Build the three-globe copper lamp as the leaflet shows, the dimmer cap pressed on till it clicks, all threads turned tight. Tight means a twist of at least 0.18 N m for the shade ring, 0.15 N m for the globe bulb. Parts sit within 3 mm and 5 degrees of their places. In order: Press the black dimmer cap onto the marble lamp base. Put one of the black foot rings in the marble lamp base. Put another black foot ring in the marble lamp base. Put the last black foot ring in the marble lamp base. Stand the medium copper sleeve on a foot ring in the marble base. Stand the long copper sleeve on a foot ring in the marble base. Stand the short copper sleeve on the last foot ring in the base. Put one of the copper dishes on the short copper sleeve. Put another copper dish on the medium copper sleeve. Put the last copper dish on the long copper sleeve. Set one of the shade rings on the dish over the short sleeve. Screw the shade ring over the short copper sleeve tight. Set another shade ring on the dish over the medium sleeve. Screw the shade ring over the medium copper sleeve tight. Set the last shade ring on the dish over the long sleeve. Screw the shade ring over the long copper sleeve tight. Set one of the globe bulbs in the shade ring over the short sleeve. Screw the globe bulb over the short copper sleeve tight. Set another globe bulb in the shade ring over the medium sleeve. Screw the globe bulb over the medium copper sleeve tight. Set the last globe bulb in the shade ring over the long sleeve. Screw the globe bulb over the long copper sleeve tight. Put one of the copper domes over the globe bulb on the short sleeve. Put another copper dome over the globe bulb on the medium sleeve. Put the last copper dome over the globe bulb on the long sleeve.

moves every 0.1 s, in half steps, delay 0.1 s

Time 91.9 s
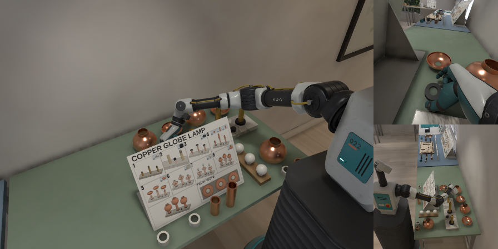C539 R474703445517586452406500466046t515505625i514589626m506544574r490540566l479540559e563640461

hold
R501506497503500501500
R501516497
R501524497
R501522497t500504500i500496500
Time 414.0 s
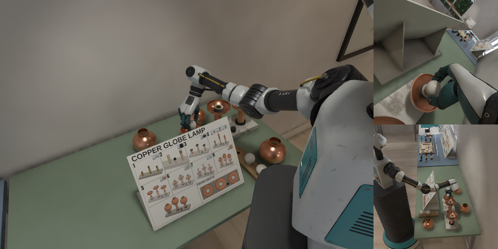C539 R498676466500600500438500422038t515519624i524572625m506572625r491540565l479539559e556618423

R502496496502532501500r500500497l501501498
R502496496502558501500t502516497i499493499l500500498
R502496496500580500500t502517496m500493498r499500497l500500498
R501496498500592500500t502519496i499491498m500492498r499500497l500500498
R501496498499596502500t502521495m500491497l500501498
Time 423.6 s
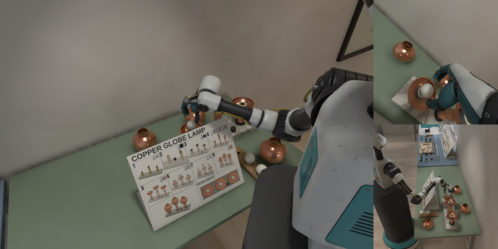C539 R498663465499600500438500579058t515510624i523583626m506583625r490540566l479539559e583637410

R497430455501480498500
R496444460500484500500
R496462473500488500500
R499480486
hold
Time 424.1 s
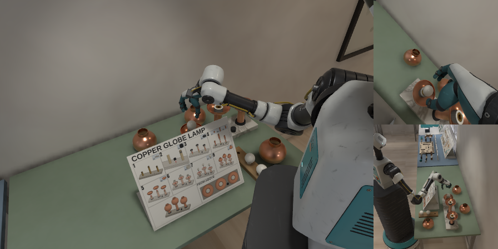C539 R498651457500600501429499570058t515510624i523583626m506583625r490540566l479539559e586633414

hold
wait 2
R499498497
R496498498
hold
hold
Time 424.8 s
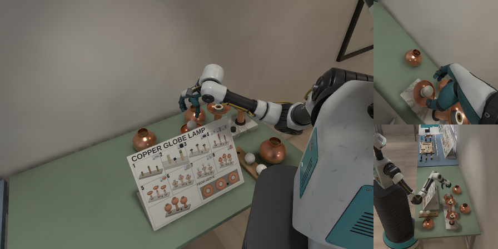C539 R497650456500600500429500570058t515510624i523583626m506583625r490540566l479539559e586633414

hold
B499499500
B495497502
R501498498 B490493504
B485490505
B480486506
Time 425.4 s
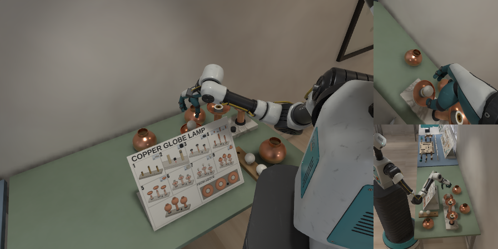C539 R498651456500600500428500570058t515510624i523583626m506583625r490540566l479539559e587633415

B475483508
B471479510
B467477511
B464475512
B462474513
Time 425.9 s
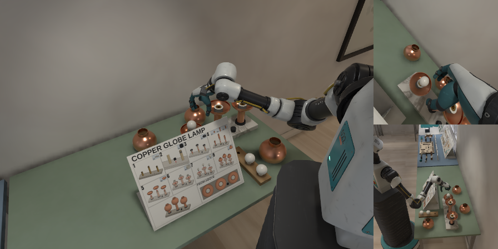C539 R510651459500600500426500567058t515510624i523583626m506583625r490540566l479539559e600633420

B461473513
B461472513
B461472514
B462473514
B462474513
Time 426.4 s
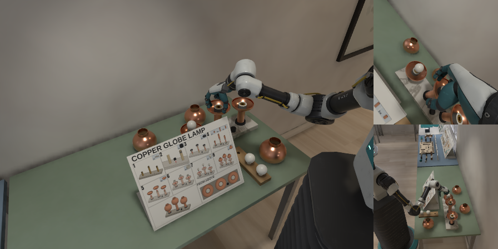C539 R528650462500600500423499564058t515510624i523583626m506583625r490540566l479539559e619633428

B464475512
B467477511
B471479510
B474482508
B479485507
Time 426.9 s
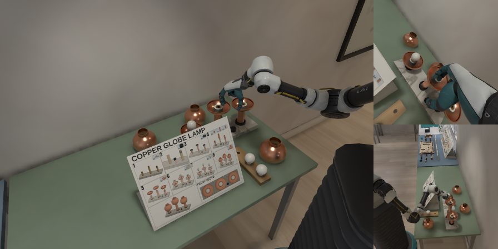C539 R543650466499600500420499560058t515510624i523583626m506583625r490540566l479539559e635633435

B484489505
B489492504
B494496502
hold
hold
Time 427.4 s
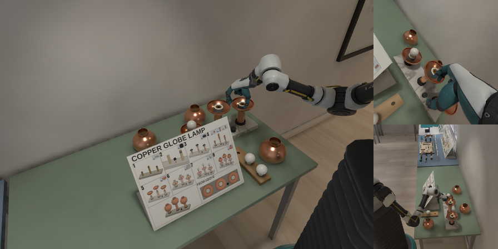C539 R550650468499600500419499559058t515510624i523583626m506583625r490540566l479539559e642633439

hold
hold
hold
hold
hold
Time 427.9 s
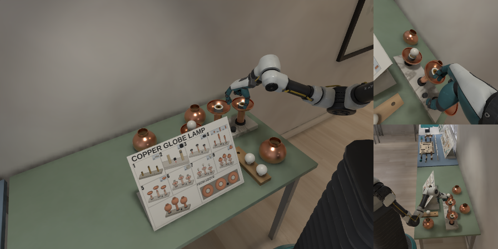C539 R549651468500600500419500559058t515510624i523583626m506583625r490540566l479539559e643633439

hold
R501498496
R503504490500498500500
R507514480500494500500
R514532463500488500500
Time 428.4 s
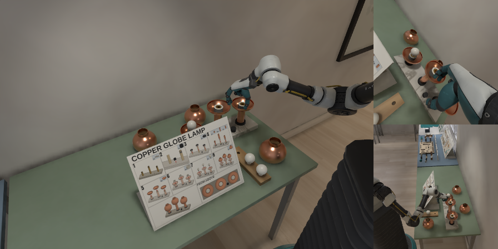C539 R550651467500600500419500558058t515510624i523583626m506583625r490540566l479539559e643633439

R520548445500482500500
R528566424500476500500
R531576411500472500500
R531584401500470500500
R528584401500468500500
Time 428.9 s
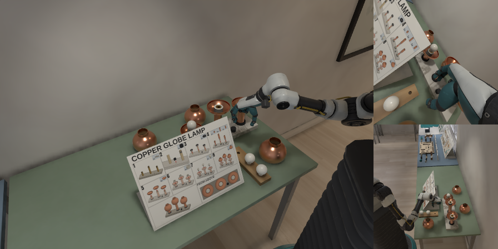C539 R556666451500600500409500543058t515510624i523583626m506583625r490540566l479539559e653640430

R525580409500470500500
R520572425500476500500
R513556445498484499500
R510542463498488499500
R504530481
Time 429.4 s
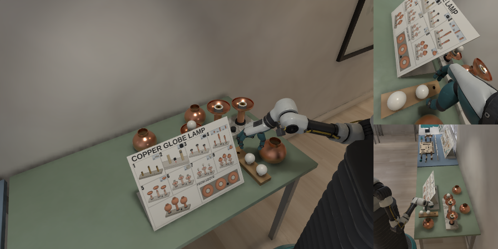C539 R561684433500600500403500523058t515510624i523583626m507583625r490540566l479539559e660649409

R502524491
R500512497
hold
hold
hold
R497508500
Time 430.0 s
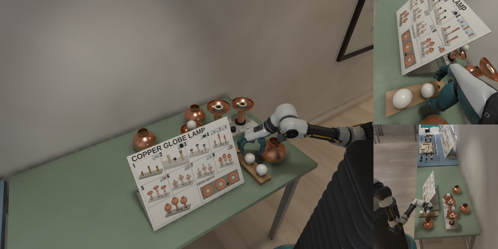C539 R562688431500600500402500521058t515510624i523583626m506583625r490540566l479539559e661650405

R497518500
R496530499
R497536498502500501500
R498536499
R501528498t500506500i500495500m500495500
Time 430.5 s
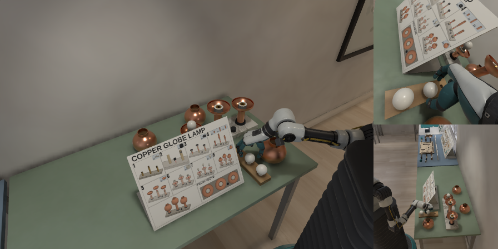C539 R561695432500600500402500521058t515510624i523583626m506583625r490540566l479539559e660651403

R500516497
R500506497i500495500m500495500
R498500499t500504500i500495500m500495500
Rt500504500i500495500m500495500
Ri500495500m500495500
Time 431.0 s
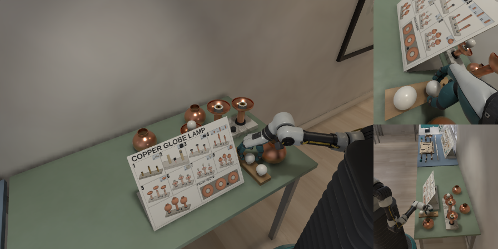C539 R561698432500600500402500521044t516517624i523576626m506576625r490540566l479539559e660651402

Rt499503500i500495500m500495500
Rt499499500i500499500m500495500
Rt500504500i500498500m500499500
Rt501510499i500496499m500498499r500500498l500500498
Rt502516497i500494498m500496498r500500497l501500497
